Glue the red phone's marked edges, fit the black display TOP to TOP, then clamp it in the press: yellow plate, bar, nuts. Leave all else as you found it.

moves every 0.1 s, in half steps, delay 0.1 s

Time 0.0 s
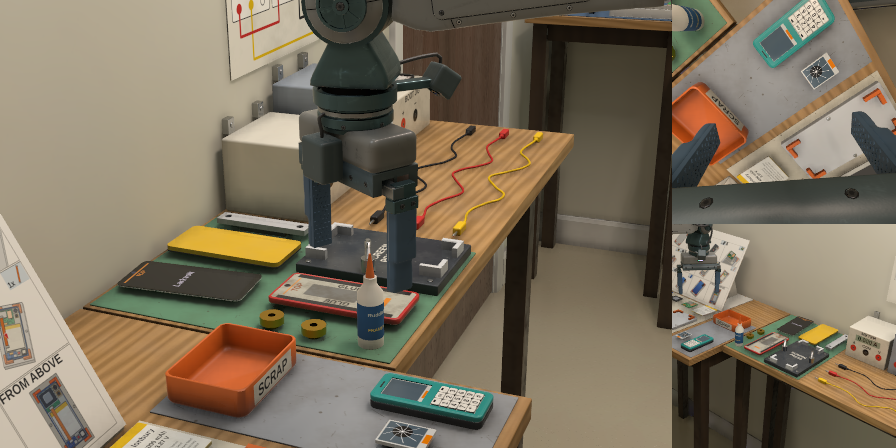C522 R502594459499600500557500418110e588531436

hold
B500500498
B500500491
B500500482
B500500471
R500500502 B500500463
B500500455
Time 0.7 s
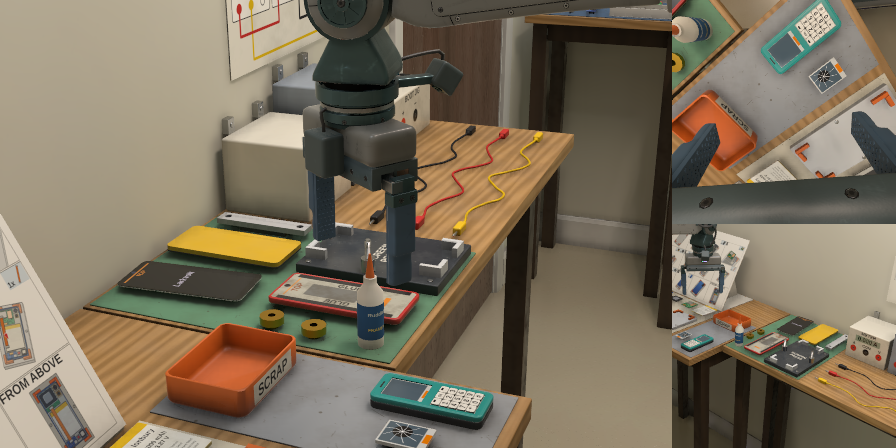C522 R503594464499600500553500415110e588531438

B500500448
B500500440
R502500502 B500500434
B500500428
B500500424
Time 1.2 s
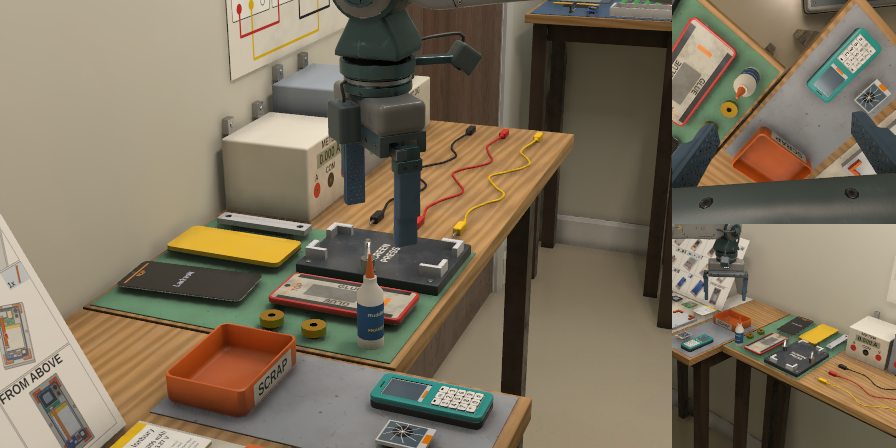C522 R509594487499600500536500407110e587531445

B500500420
B500500417
B500500414
B500500413
B500500413
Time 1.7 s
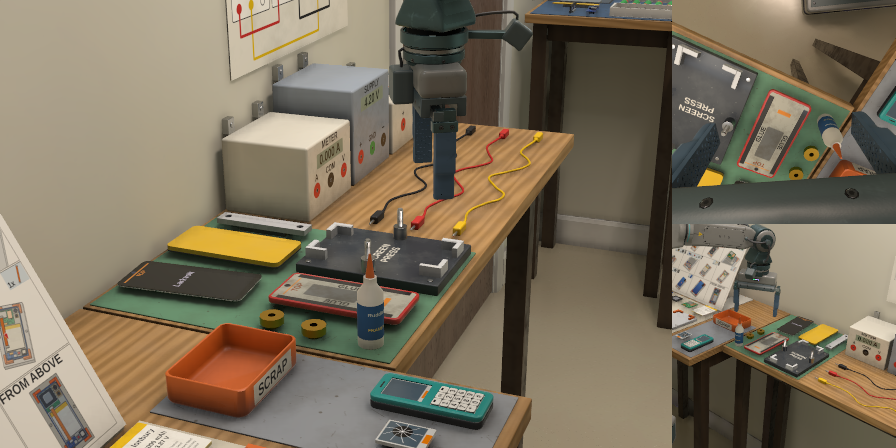C522 R526594518499600500508500400110e588531456

B500500414
B500500416
B500500419
B500500423
B500500428
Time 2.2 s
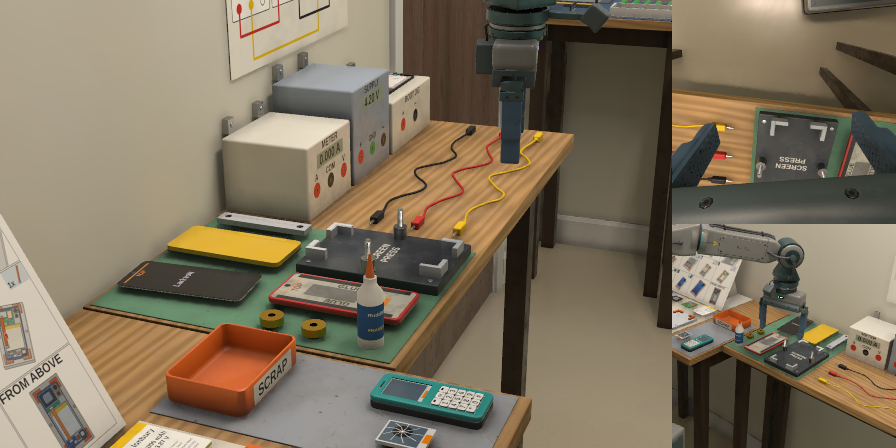C522 R552594544500600500477500403110e593531466

B500500433
B500500440
B500500447
B500500456
R498500500 B500500464
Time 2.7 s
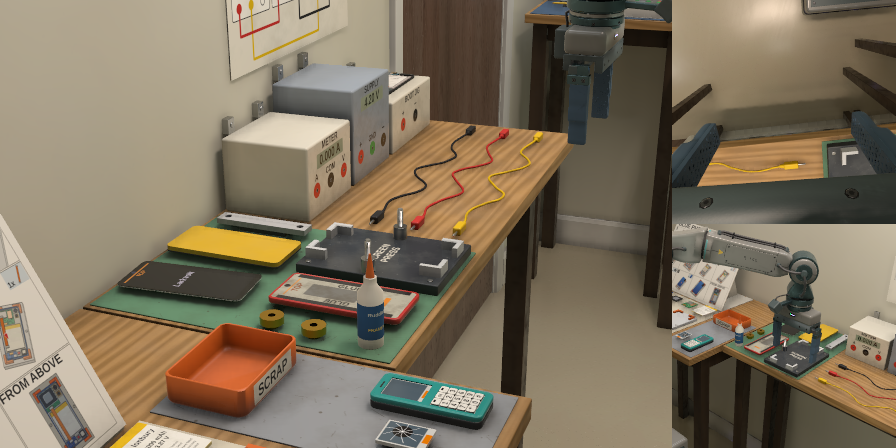C522 R577594558500600501455500411110e599531473

B500500473
B500500481
B500500490
R498500500 B505500497
B519500501
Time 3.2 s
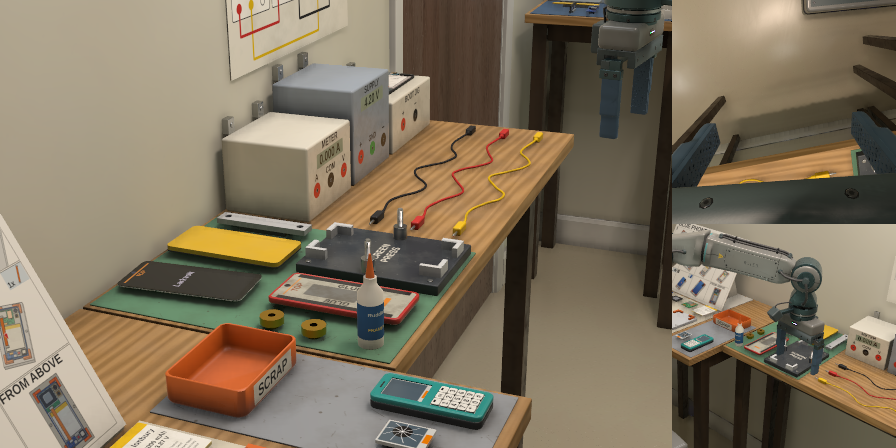C522 R588594562500600501447500415110e601531475

B534500501
B544500500
R498500500 B543500500
B533500500
B515500500
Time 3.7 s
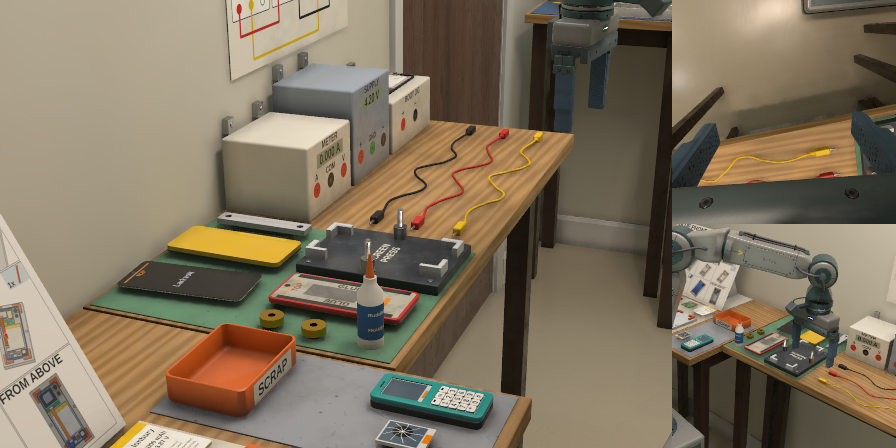C522 R572594572500600501447500415110e585531485

hold
hold
hold
hold
hold
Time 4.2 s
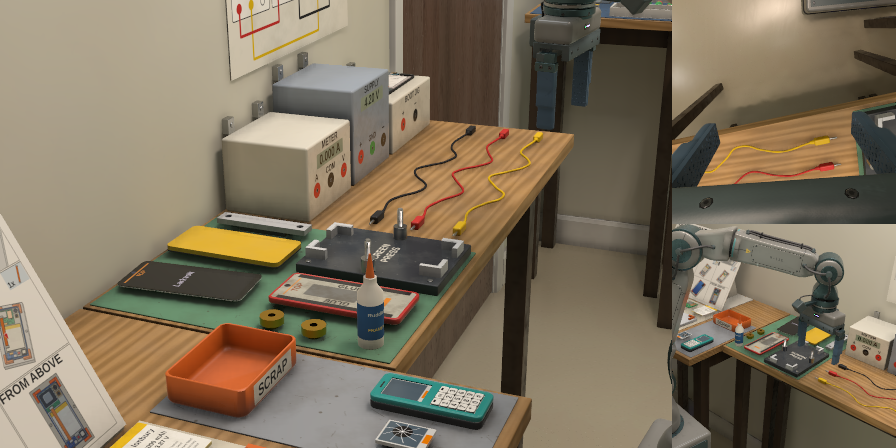C522 R570594573500600501447500415110e584531485

R491504488495508503460
R478512472488518508460
R456522449478534514460
R437530428467548519500
R424534413459556519500
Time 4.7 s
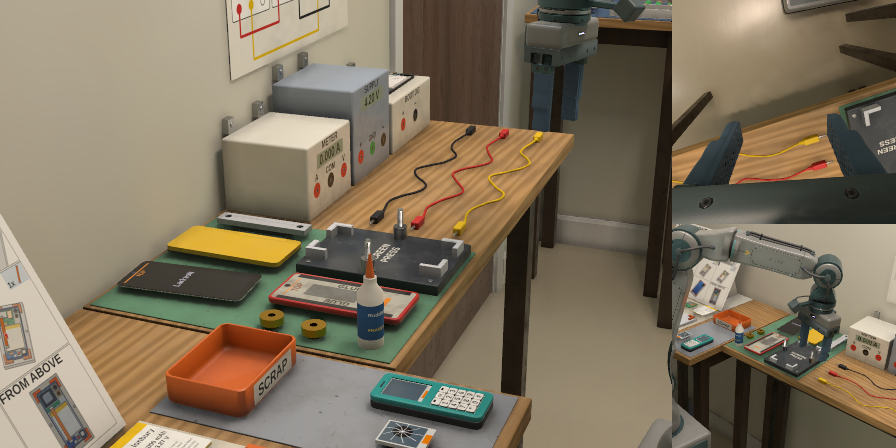C522 R564598565492599490434487426059e584531484

R421534408453558518500
R419534405448558513500
R419534405442558509500
R417534405439554506500
R419532405438552502500
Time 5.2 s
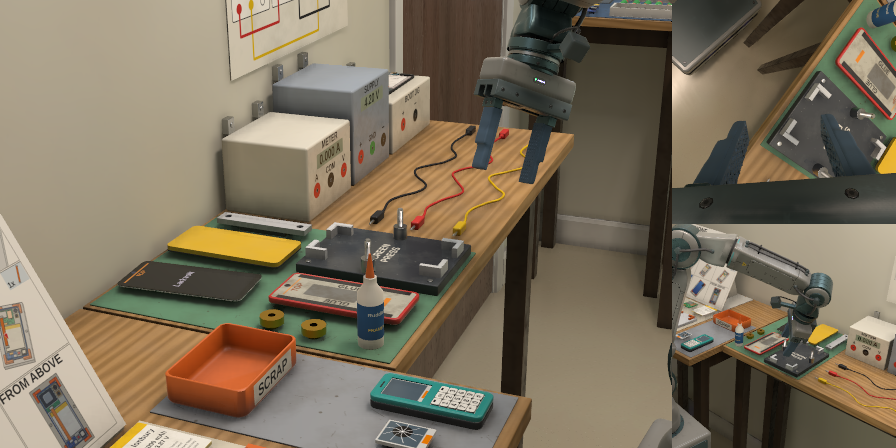C522 R543607541467585459412457482059e583531484

R419532405435548497500
R421530408433544495500
R420530410430540492500
R422530410428536492500
R426528413428530490500
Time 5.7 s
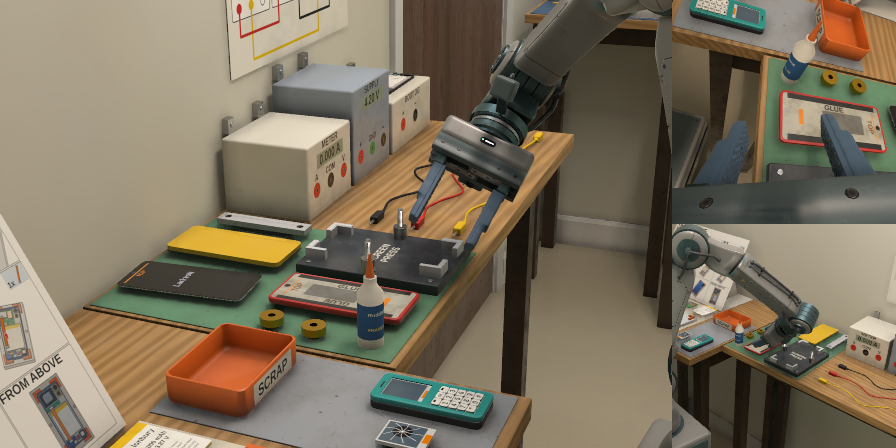C522 R525614519449558436414465537059e578533487

R432524423435524487500
R450518441451516491500
R468512462468508495500
R485506484484504496500
R495502495
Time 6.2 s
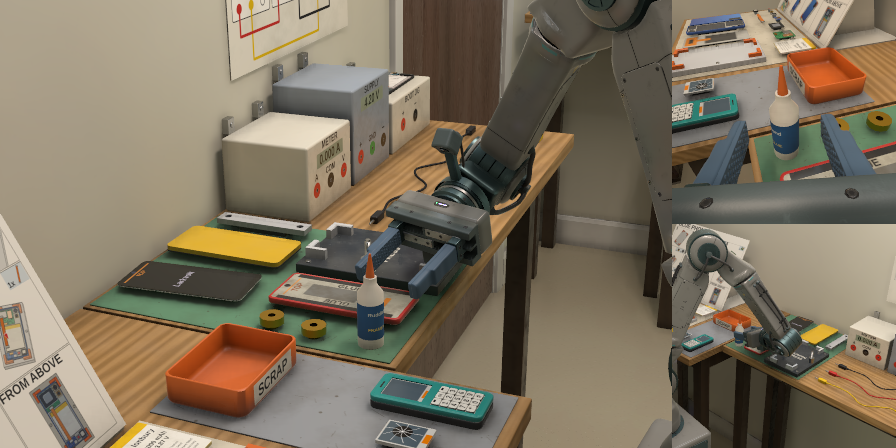C522 R510619502440527425422498562059e568537493

hold
hold
R497504497
R492510490
R486516480
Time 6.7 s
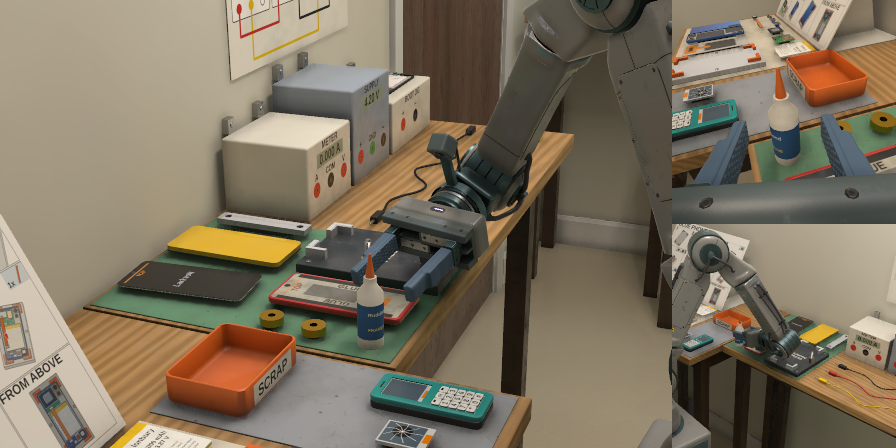C522 R509620501440526425422500563059e567537493

R481520475
R479518475
R479514475
R484508480
R491504488
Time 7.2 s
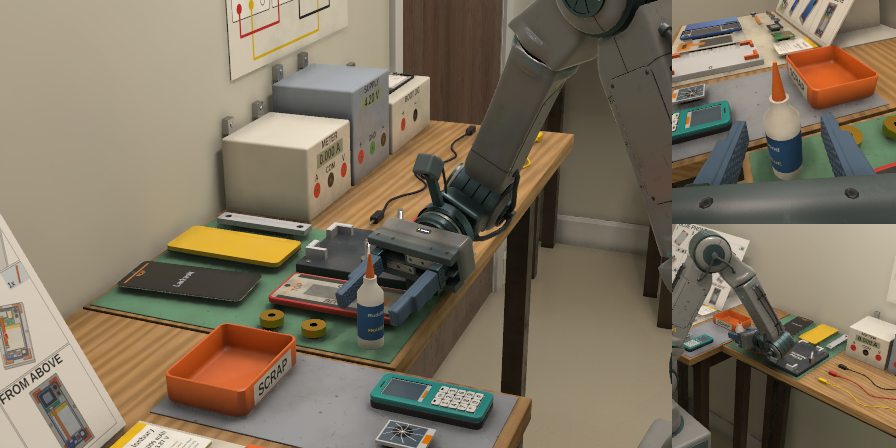C522 R504624494440526425422500562059e564538493

hold
hold
R500500500500500502460
R500500500500500502460
R500500500500500500460
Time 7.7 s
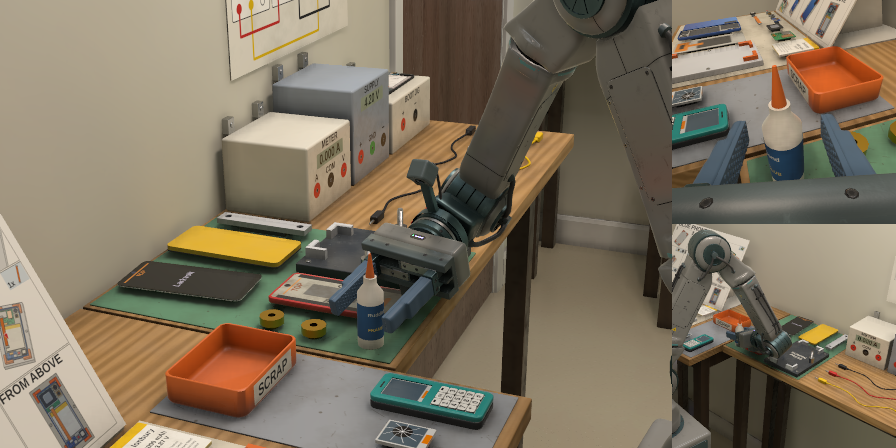C522 R503625493440526425422499562056e564538493

R500500500500500500473
hold
hold
R500484500
R500468502505500503500
R501458504517498514500
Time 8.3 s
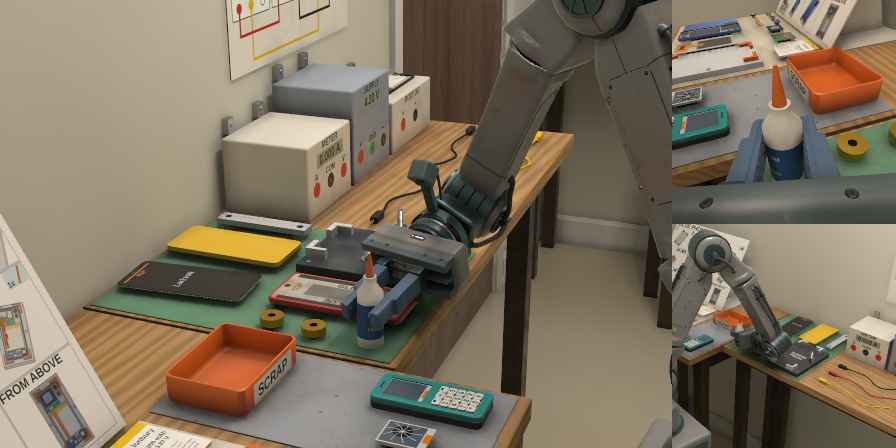C522 R503624493440526425422499562026e564538492

R500458510532494530500
R500472518553490547500
R501492523569486559500
R500504525578482563500
R499506524582478562500
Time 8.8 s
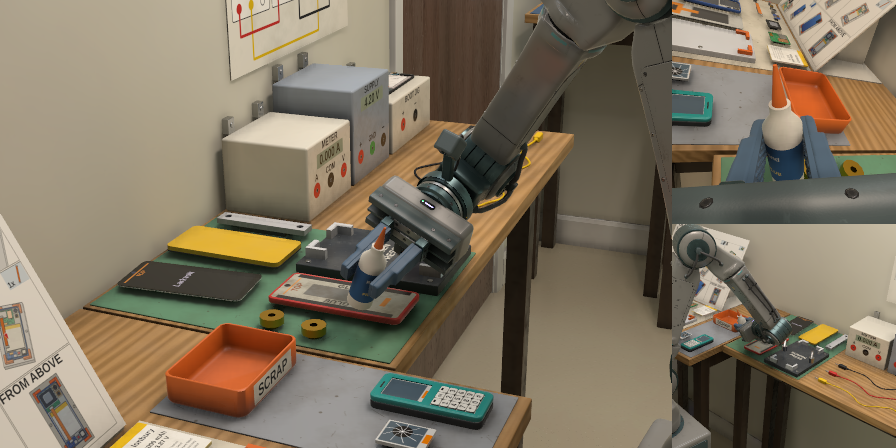C522 R503616497435532431426454549026e573533486

R500506525585476561500
R500506527585474559500
R500506529588472555500
R500506527589468551500
R502506525590466547500
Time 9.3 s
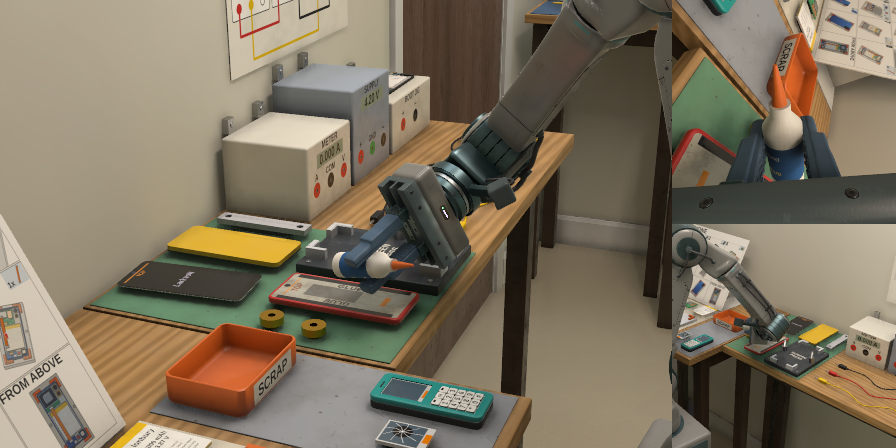C522 R503618504428544447466410471026e579531481

R500506527590464545500
R500506527591462543500
R500506527591462540500
R502506525588462535500
R503504523582464529500
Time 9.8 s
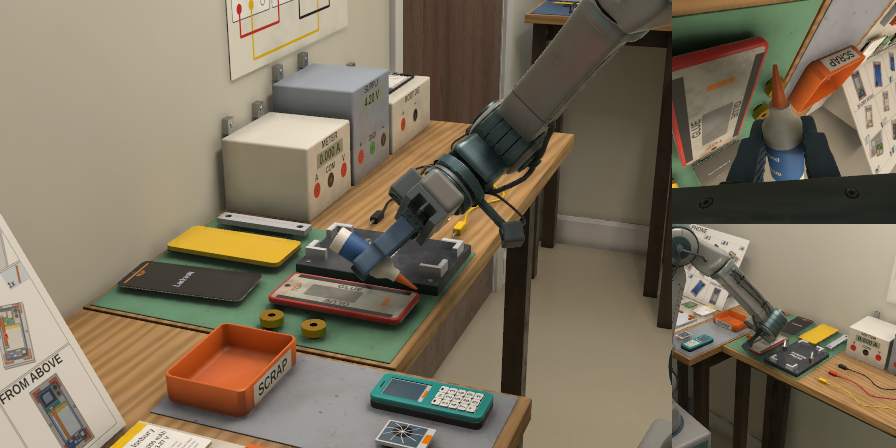C522 R503619511424554462516459410026e584530477

R502504519563472521500
R499502512540480511500
R499500506519490504500
R500500502
R502500500502500500500
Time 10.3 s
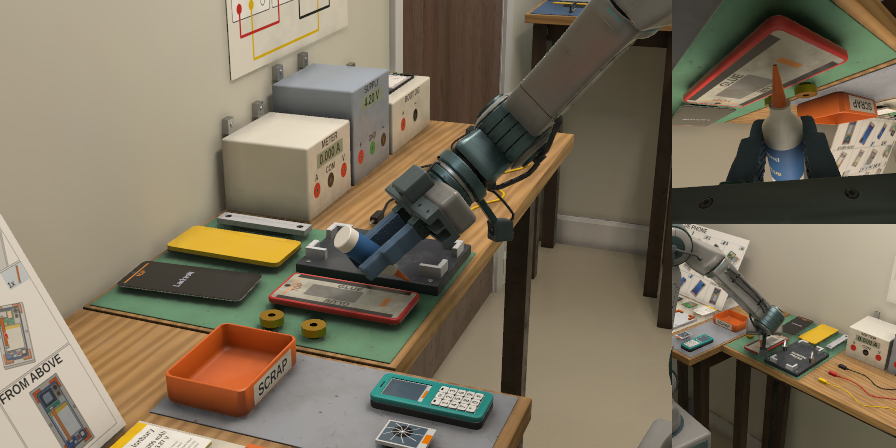C522 R503620515424558470536500407026e585530476

hold
R500500500
hold
R500504500
R500508500
R500512500
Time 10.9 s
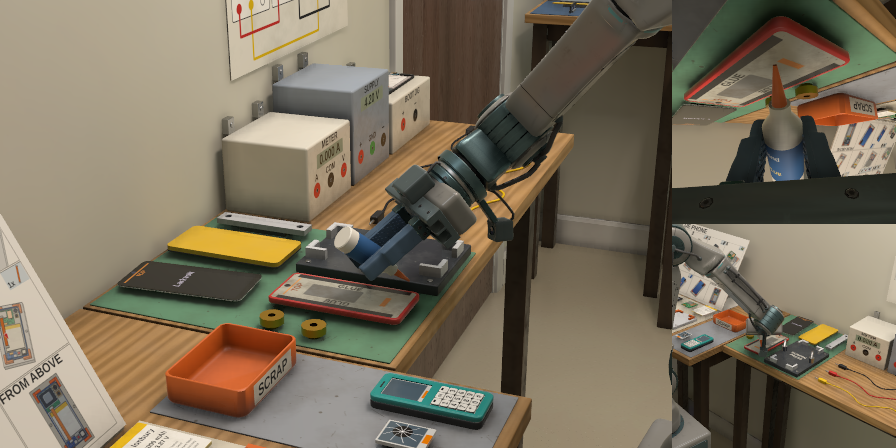C522 R503620515424558471536501407026e585530476

R500512500
R502512500
R502510500
R500506500
R500504500
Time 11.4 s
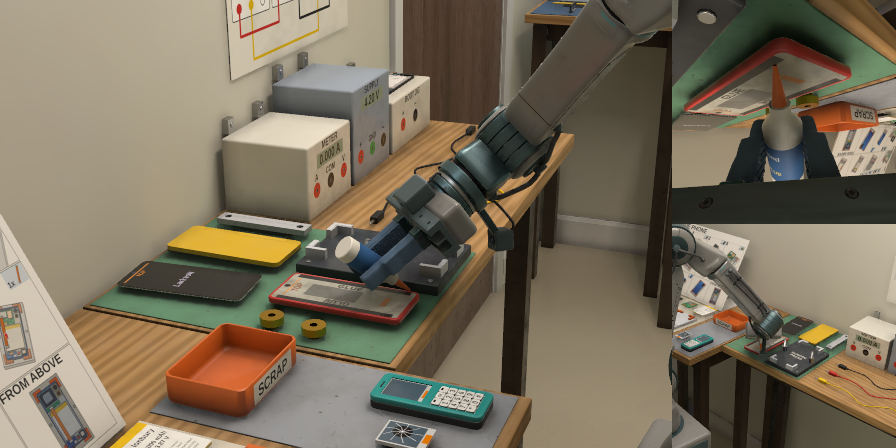C522 R504624515424558471536501407026e583530478

R500504500
R500504500
R500500500
hold
hold
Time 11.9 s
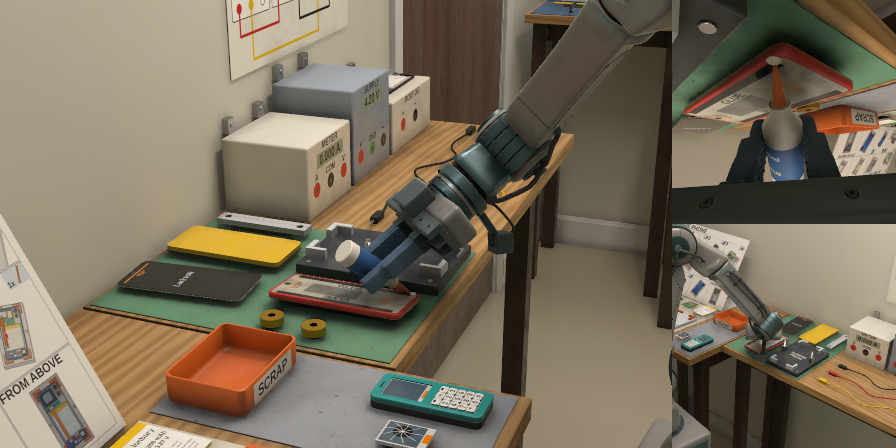C522 R504624515424558471536501407026e583530478

hold
hold
hold
R498500500
R493500503
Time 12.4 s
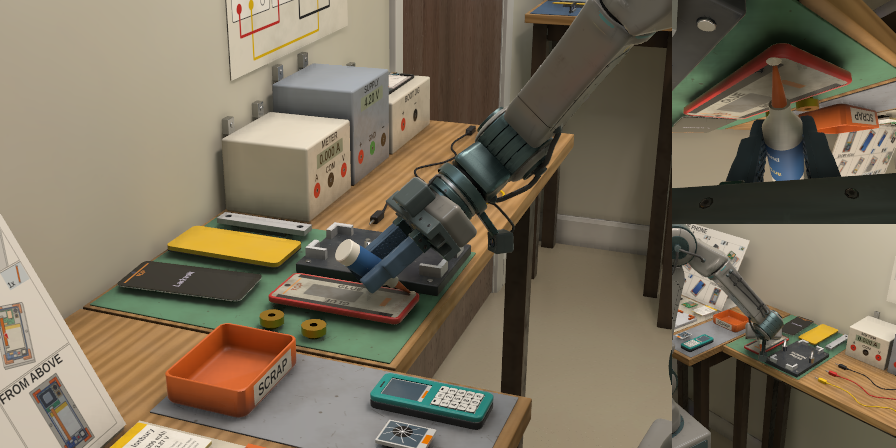C522 R504624515424558471536501407026e583530478

R487500505
R477500509
R473500512
R470500514
R470500514
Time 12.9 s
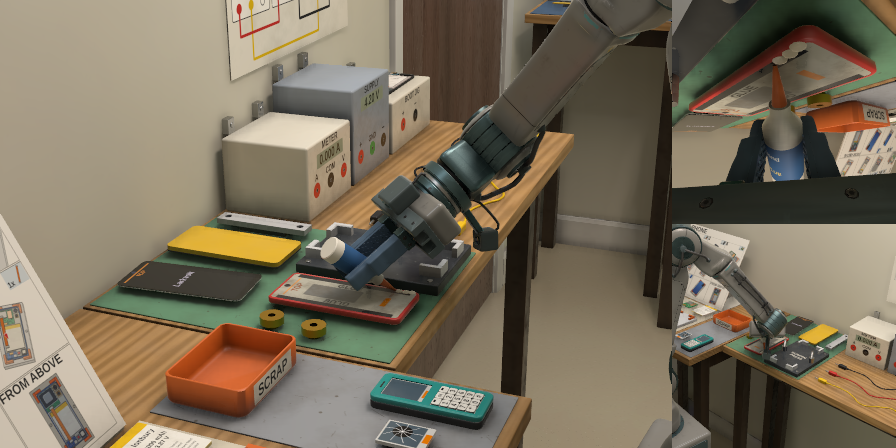C522 R499624517424558471536501407026e580531480

R471500512
R470500514
R470500514
R470500514
R470500514
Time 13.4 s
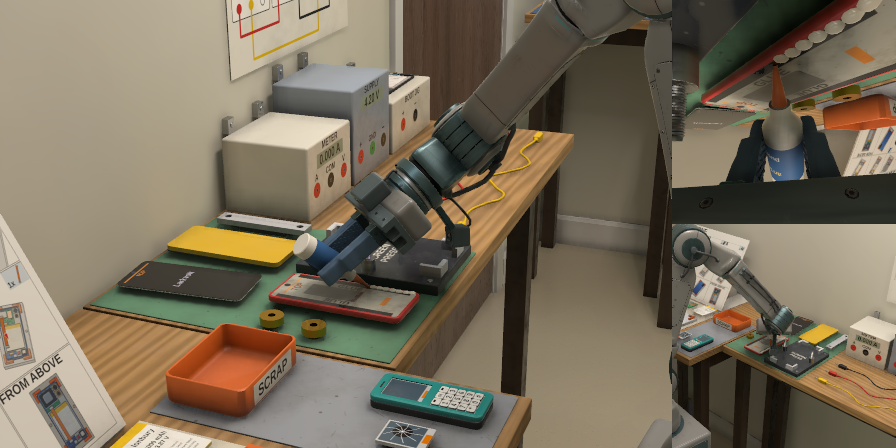C522 R490624521424558471536501407026e575533484

R470500514
R470500514
R471500512
R471500512
R470500514
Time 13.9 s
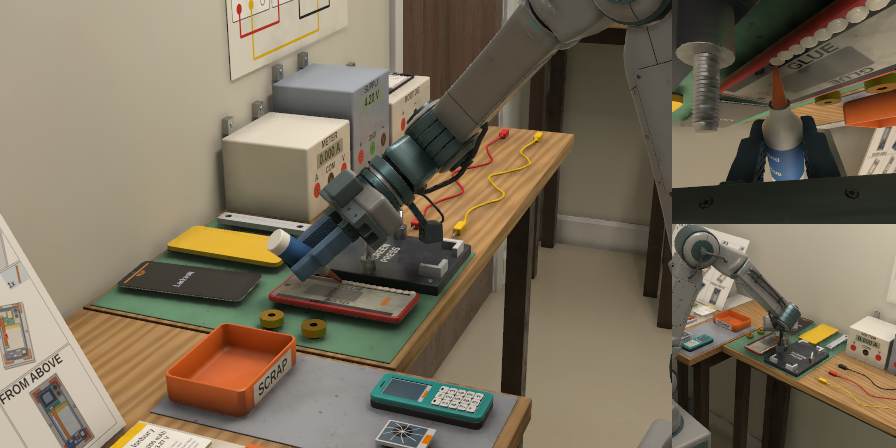C522 R483624524424558471536501407026e570534487

R470500514
R470500514
R470500514
R470500514
R473500512
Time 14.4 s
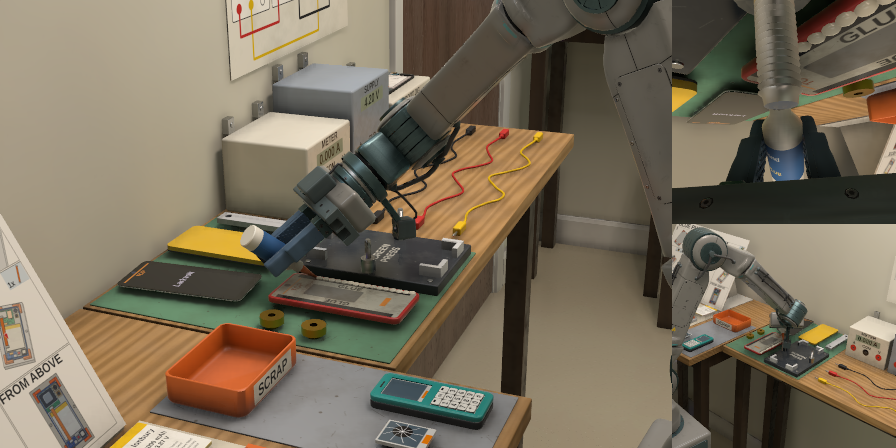C522 R475624528424558471536501407026e565537491

R477498509
R487492505
R493486503
R500480500
R500476500
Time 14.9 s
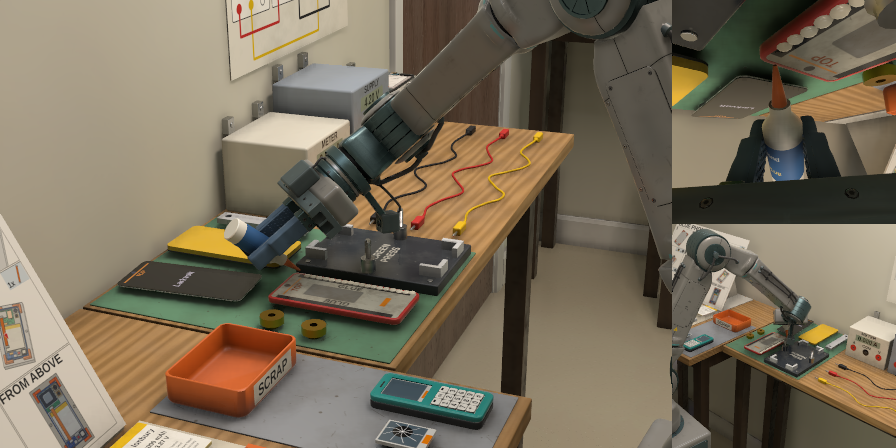C522 R471622529424558471536501407026e563538491

R500482500
hold
hold
R499492496
R496484489
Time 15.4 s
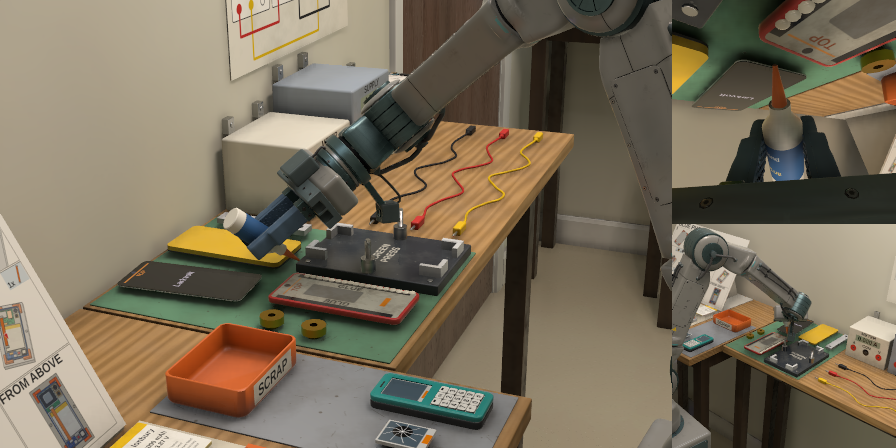C522 R471619529424558471536501407026e564537490

R490482471
R482486453
R477504441
R478522444
R486528462
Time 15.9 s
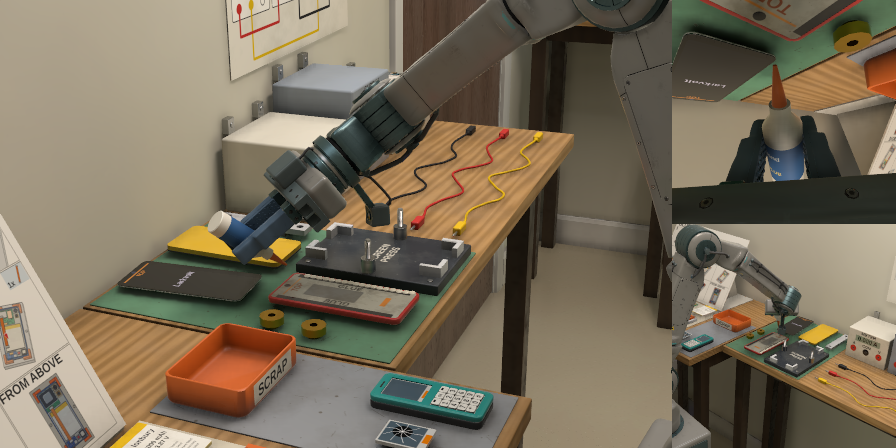C522 R467618519424558471536501407026e566535486

R494522480
R499512496
hold
R500502500
hold
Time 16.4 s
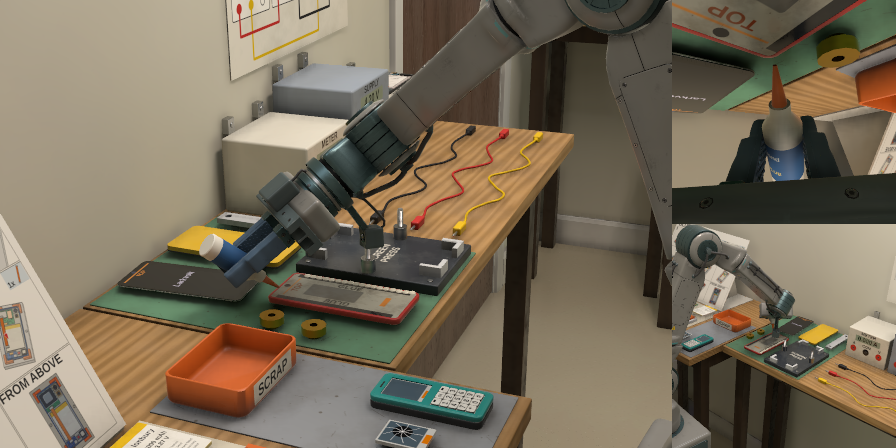C522 R466622515424558471536501407026e565536486

hold
R500504500
R500508500
R500510500
R500508500
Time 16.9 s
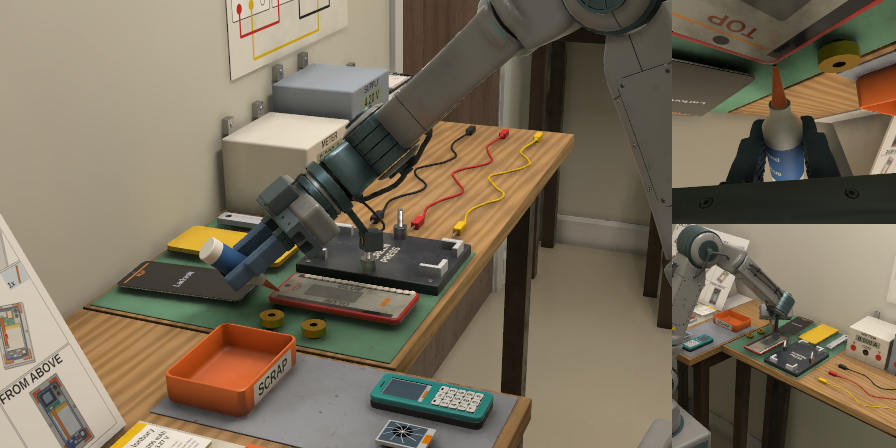C522 R466623515424558471536501407026e564536486

R500506500
R500504500
R500504500
R500500500
hold
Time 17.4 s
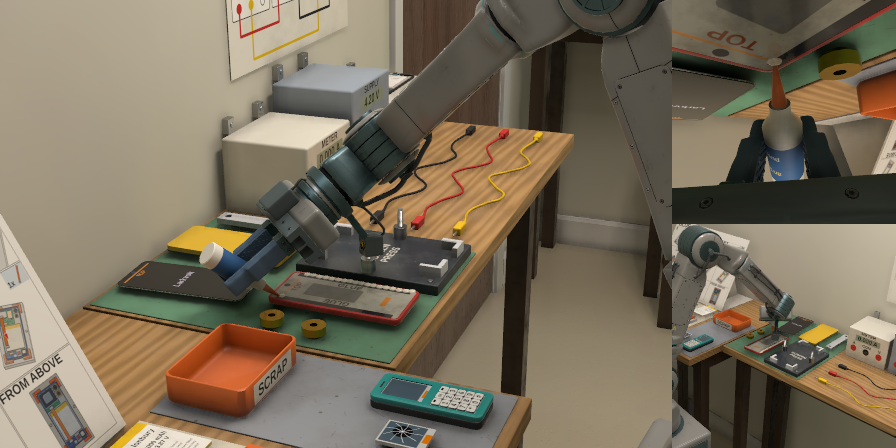C522 R466624515424558471536501407026e564536487

hold
hold
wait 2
R502500498
R507500497
R513500495
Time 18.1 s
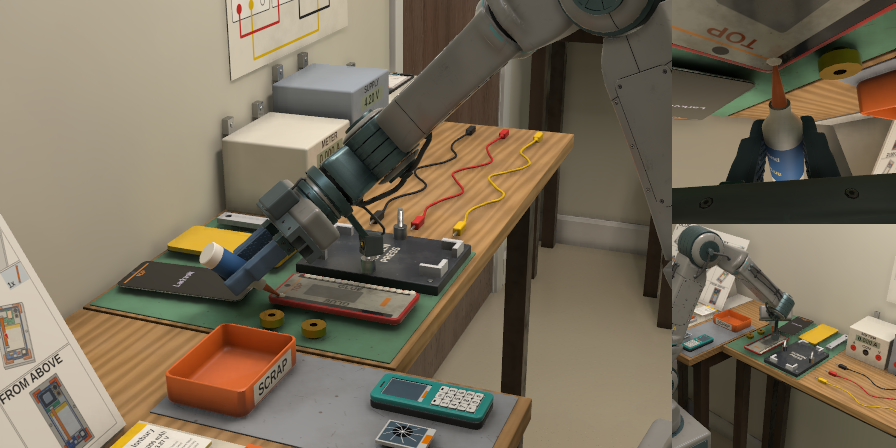C522 R466624515424558471536501407026e564536486

R523500491
R530500486
R532500487
R530500486
R530500486
